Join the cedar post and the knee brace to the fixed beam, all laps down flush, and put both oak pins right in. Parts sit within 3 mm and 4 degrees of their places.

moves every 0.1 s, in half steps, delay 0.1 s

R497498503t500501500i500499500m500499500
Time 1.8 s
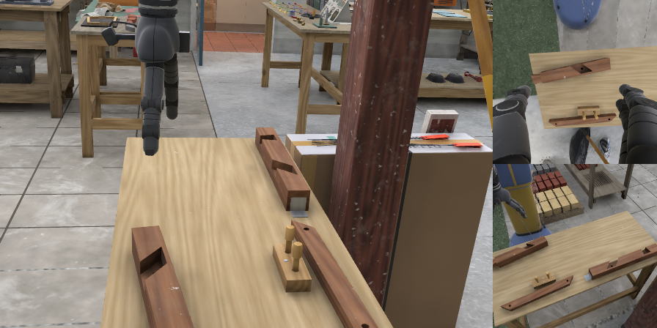C522 R470577480500600500498500600152t500408677i515590678m485590678e429460383

R497510501500506500500t500509500i500491500m500491500
R499528497500514500500t500512500i500488500m500488500
R502546496500522500500t500511499i500489499m500489499
R502554496500530500500t500508499i500490499m500490499
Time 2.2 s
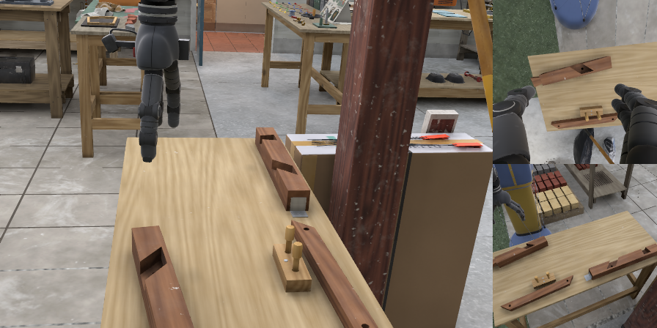C522 R470581480500600500505500600139t500418677i515580679m485580679e430462383

R500556496500536500500t500507500i500489500m500489500e524542495
R499550497500536500500t500506500i500488500m500488500
R497546497500536500500t500506500i500488500m500488500
R499544497499536497500t500507500i500488500m500488500
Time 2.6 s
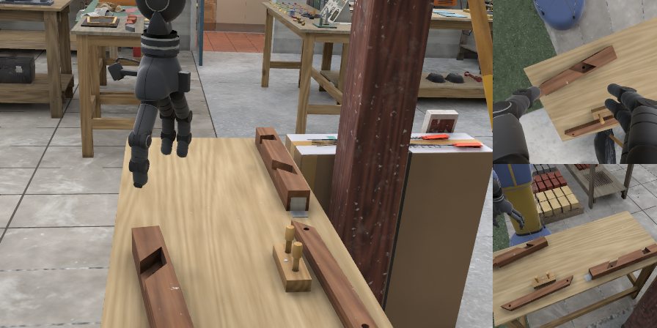C522 R471593479499600500530500595117t500427677i515566678m485566678e435470382

R500544496499536497500t500508500i500490500m500490500
R499540497500536500500t500508500i500495500m500495500e516536494
R499540497500538500500t500509500i500497500m500497500e516536494
R499540497500538500500t500509500i500498500m500498500e516538494
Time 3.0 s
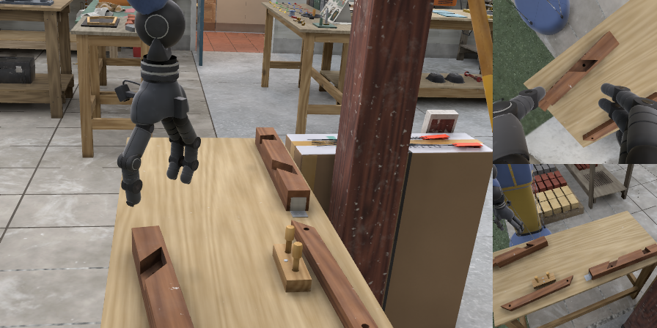C522 R471602477499600500555501584098t500436677i515556678m485556678e439478381

R499542497500536500500t500505500i500492500m500492500e517540492
R502542496501536498500t500501500i500499500m500499500e514540493
R499542497501536498500t500501500i500498500m500498500
R499544497500536500500t500502500i500503500m500503500
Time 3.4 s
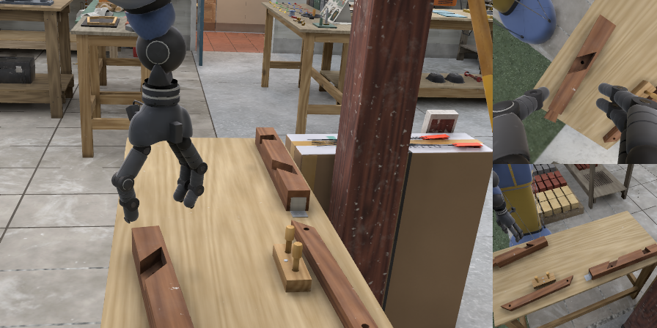C522 R472612476500600500575500566088t500442677i515552678m485552678e442486380

R499546497500536500500
R499550497500536500500
R499558497500536500500e515546496
R499564497499534497500
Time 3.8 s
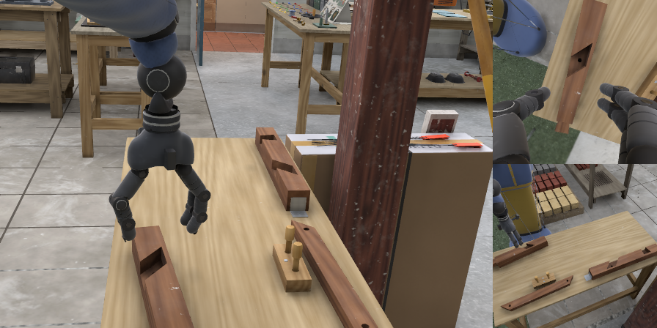C522 R472622475499600500590501543088t500444677i515554678m485554678e445495379

R498560499499524497500
R497550501
R499530502
hold
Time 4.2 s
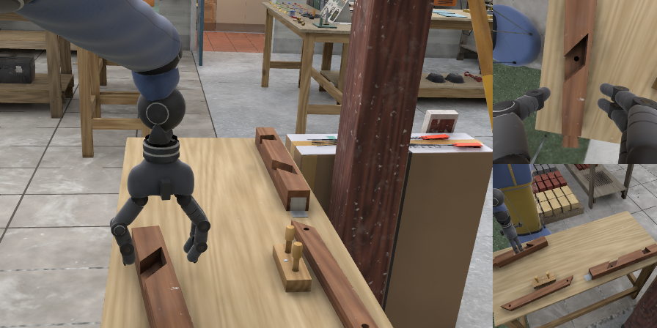C522 R472635475500600500595500530088t500444677i515554678m485554678e448504380

R497498501500500500500
hold
hold
R498498504
hold
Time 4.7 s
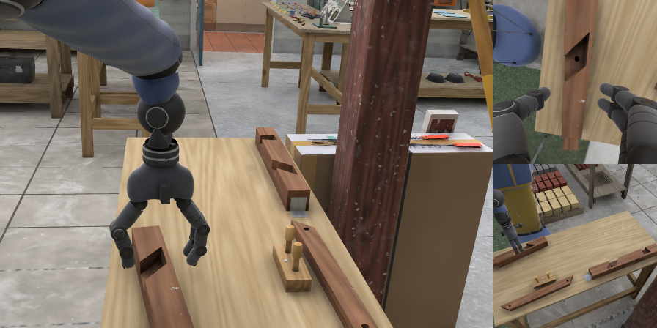C522 R472635475500600500595500530088t500444677i515554678m485554678e448505380

R498496506
hold
hold
hold
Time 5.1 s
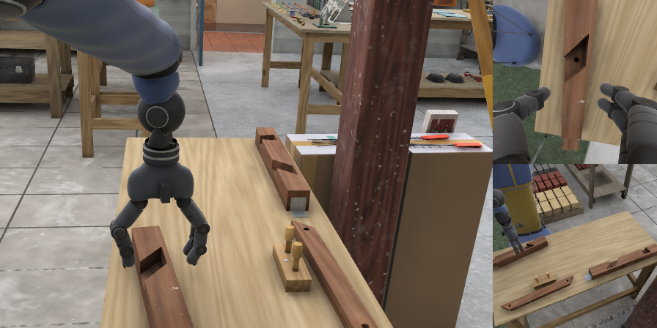C522 R472635475500600500595500530088t500444677i515554678m485554678e448505380

R497514503t500505500i500495500m500495500
R497532503e507520505
R499550502t500505500i500495500m500495500e509532508
R499560502t500505500i500495500m500495500e511542509
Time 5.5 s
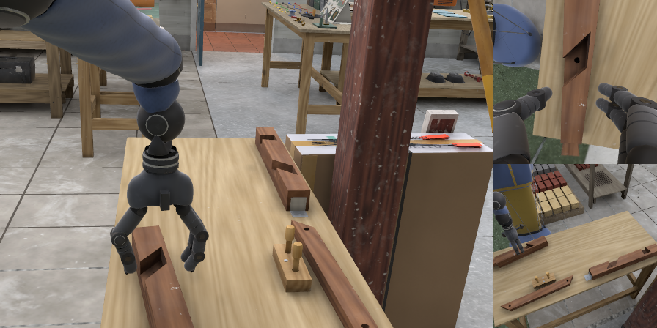C522 R472640476500600500595500530080t500448677i515550678m485550678e449507381

R497560503t500503500i500497500m500497500e510544502
R497548503t500513498i500490499m500490499e508538506
R497536501t500504500i500497500m500497500e506530502
R497524501t500499500i500500501m500500501
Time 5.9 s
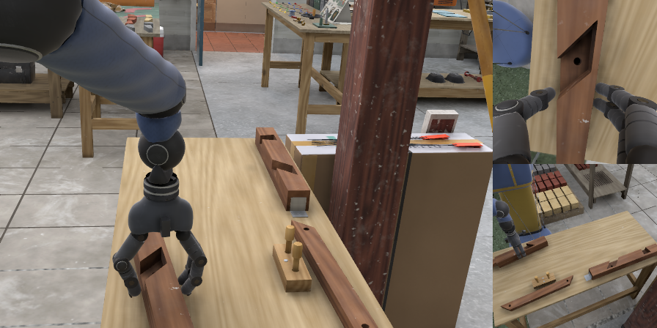C522 R472652476499600500595501530065t500457676i515544678m485544678e451515383

R497512501i500503501m500503501
Ri500502500m500502500
hold
hold
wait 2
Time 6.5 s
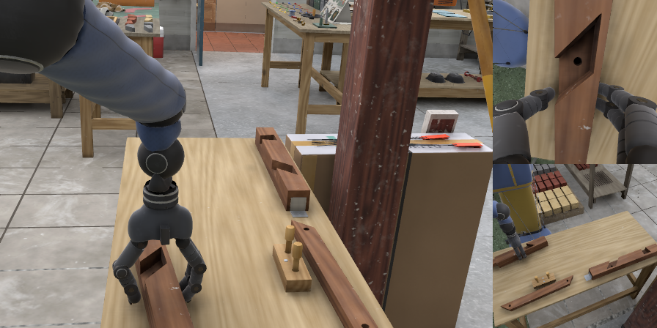C522 R472655476500600500595500530070t500453676i515546678m485546678e451517383

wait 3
Rt500508500i500492500m500492500
Rt500512500i500488500m500488500
Rt500512500i500488500m500488500
Rt500507499i500494499m500494499
Rt500517495i500486496m500487496
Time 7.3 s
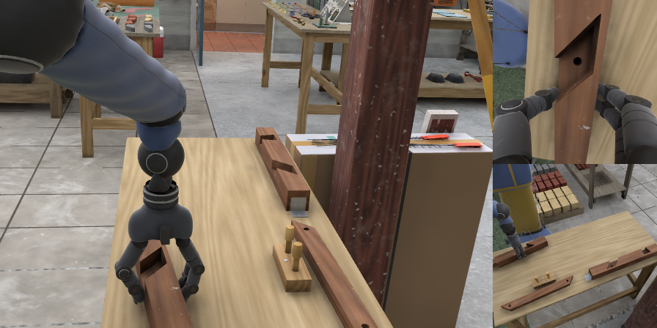C522 R472655476500600500595500530055t500461677i515538678m485538678e451517383

Rt500529490i500478494m500478494
R497488501t500531489i500476493m500476493
R497472501t500532489i500474493m500474493
R499450502
R499430502e491458492
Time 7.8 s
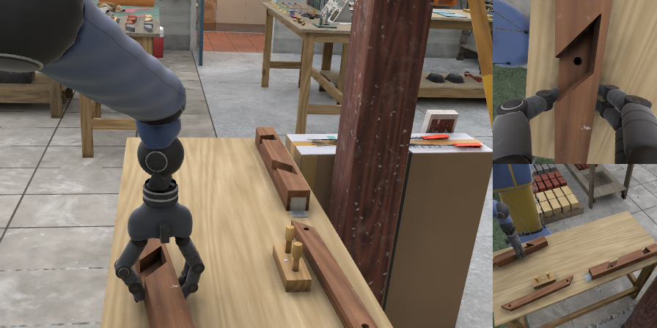C522 R472653475500600500595500530052t500463676i515537678m485537678e451516382

R499412502e487446490
R497406501e485446489
R497414501e485454489
R499432502e488464493
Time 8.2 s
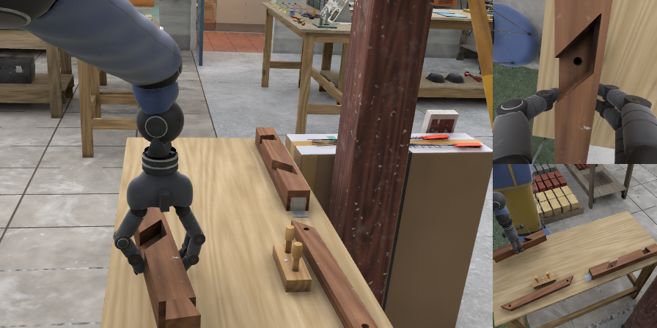C522 R472639475500600500595500530052t500463676i515537678m485537678e448506380

R498454504500498500500e493478497
R498476504e497490501
hold
hold
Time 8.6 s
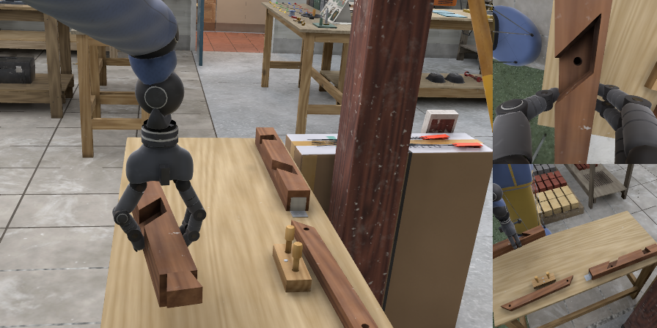C522 R472627475500600500595500531052t500463676i515537678m485537678e446500379

hold
B502502503
R497494501 B508508513
B517517526
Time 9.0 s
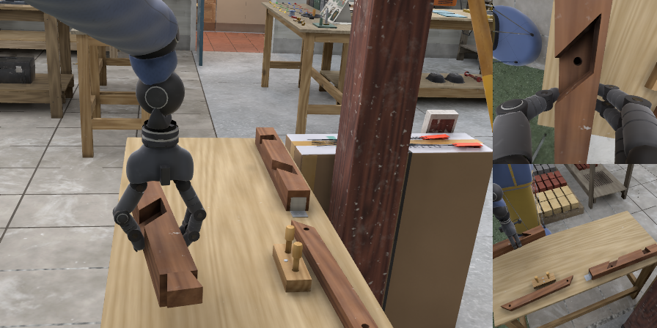C522 R472627476500600500595500531052t500463676i515537678m485537678e447500380

B526526539
B533534550
B537540559
B540544564
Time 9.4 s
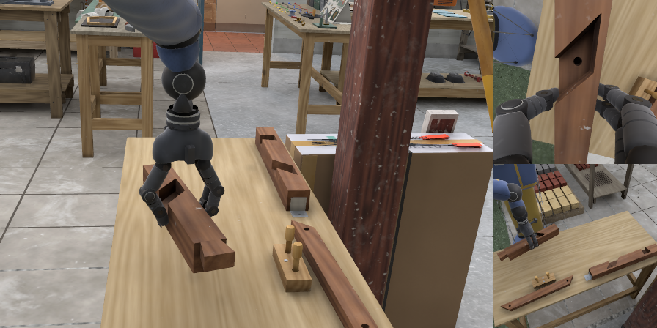C522 R481628506500600500591500541052t500463676i515537678m485537678e466500408

B542545567
B542544566
B539542562
B535537554
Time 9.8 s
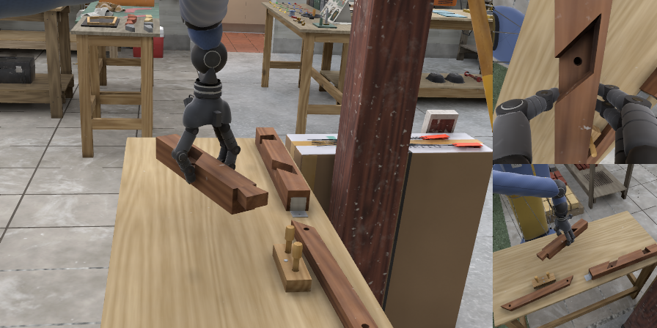C522 R487628553500600500583500556052t500463676i515537678m485537678e491500460

B529530544
B521521532
B511512518
hold
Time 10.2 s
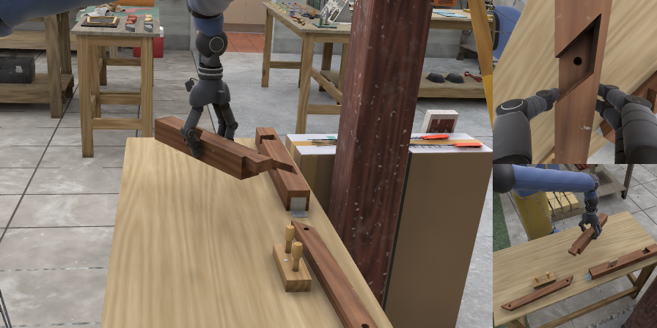C522 R486628598500600499573500568052t500463676i515537678m485537678e503499499

hold
hold
hold
hold
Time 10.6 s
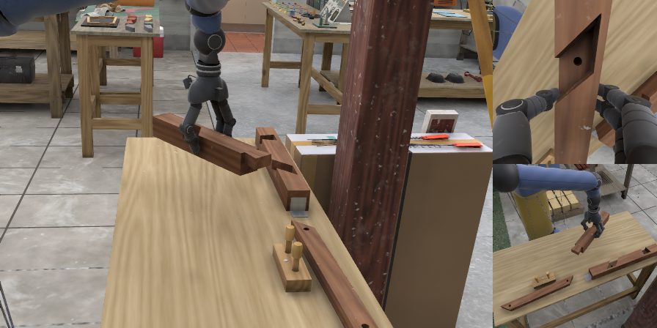C522 R485627600500600500573500569052t500463676i515537678m485537678e504499502

hold
hold
hold
R496494520500496500500
